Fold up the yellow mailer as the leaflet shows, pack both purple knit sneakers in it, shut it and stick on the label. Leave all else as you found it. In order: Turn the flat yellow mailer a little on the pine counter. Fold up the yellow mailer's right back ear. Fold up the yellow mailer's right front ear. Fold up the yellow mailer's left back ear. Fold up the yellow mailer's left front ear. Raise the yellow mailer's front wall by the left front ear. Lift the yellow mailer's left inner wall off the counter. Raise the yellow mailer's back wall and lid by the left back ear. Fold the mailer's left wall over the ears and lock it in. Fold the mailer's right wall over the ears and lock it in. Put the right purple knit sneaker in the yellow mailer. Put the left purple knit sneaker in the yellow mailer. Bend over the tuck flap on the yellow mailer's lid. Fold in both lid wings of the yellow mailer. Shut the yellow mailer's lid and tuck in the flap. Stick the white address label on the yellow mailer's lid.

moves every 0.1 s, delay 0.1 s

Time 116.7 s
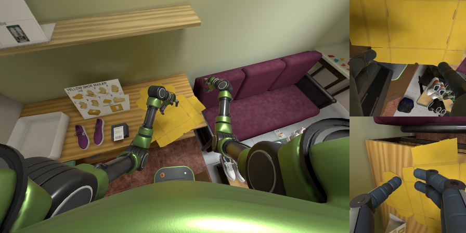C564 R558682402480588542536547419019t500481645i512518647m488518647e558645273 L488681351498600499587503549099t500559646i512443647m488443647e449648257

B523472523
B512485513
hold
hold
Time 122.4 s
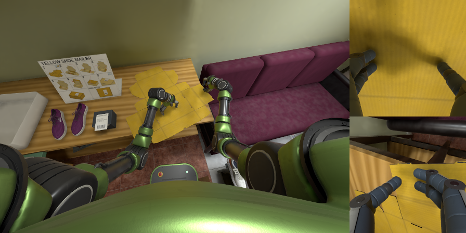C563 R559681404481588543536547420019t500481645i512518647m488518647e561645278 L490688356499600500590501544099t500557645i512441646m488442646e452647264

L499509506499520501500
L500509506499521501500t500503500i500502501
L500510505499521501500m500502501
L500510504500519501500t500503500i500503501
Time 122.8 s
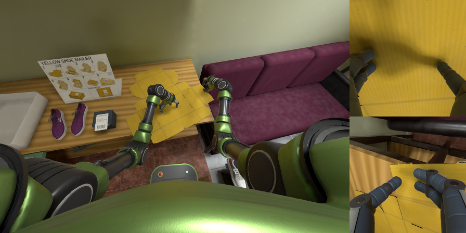C563 R559681404481588543536547420019t500481645i512518647m488518647e561645277 L490688359500600500597500523100t500557645i512440646m488441646e453645269

L500512503499516501500t500503500i500504501m500503501
L500513500
L500515498499506501500i500505501m500504501
hold
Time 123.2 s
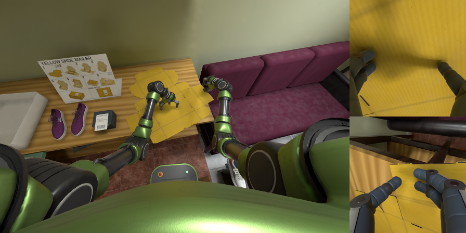C563 R559681404481588543536547420019t500481645i512518647m488518647e561645277 L489688361499600500600501509101t500558645i512440646m488441646e453643272

Li500505501m500505501
Li500505501m500505502
Li500505501
Li500505501
R499501500500499499500 Li500505501
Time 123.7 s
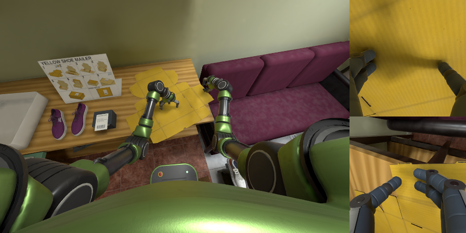C563 R559681405481588543536547420019t500481645i512518647m488518647e561645278 L489688362499600501600501508100t500559645i512442646m488441646e453643273

R494501506502491492500 L501511495m500506501
R489502512504482485500 L500507493499502502500i500505501
R484502518505475479500 L500504490499502505500i500505501
R483502518505473477500 L500501486499501507500i500505501
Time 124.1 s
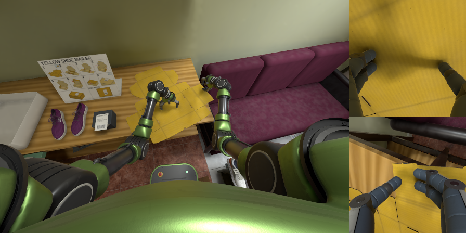C563 R557681407485589543551544426019t500481645i512518647m488518647e561644279 L489687361499600500600501507100t500560645i512443647m488443647e453643272

R483501517506472477500 L501501485499501508500i500501501m500502501
R483501516506472477500 L500501486499501508500t500499501i500497500m500497500
R483501517506472477500 Lt500498501i500496499
R482502517506472477500 Lt500497501m500497499
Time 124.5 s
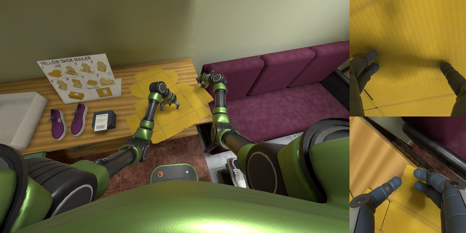C564 R551682414496589546585527454019t500481645i512518647m488518647e559638290 L489686357492600500599508507102t500563645i512444647m488444647e454644269

R482502517506472477500 Lt500495501
R482502517506472477500
R482501517506472477500 Lt500494501
R484498517506474478500 Lt500494501
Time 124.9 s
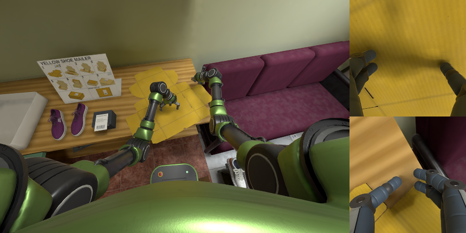C564 R546683420503586552598507482019t500481645i512518647m488518647e557633296 L489686357491600500599509507103t500562645i512443647m488443647e454644269

R488502512505482484500 Lt500493501
R494505506 Lt500493501
R500505499 Lt500492501
R504501494
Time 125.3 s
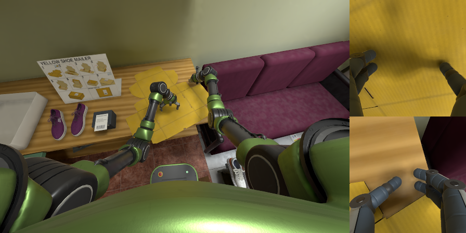C564 R542687424507583555599489503019t500481645i512518647m488517646e554627303 L489686357491600500599509507101t500560645i512442647m488443647e454644269

R509501487501502500500 Lt500492502
R515503483501505501500
R522502480500509501500m500504502
R528502478501513501500m500506503
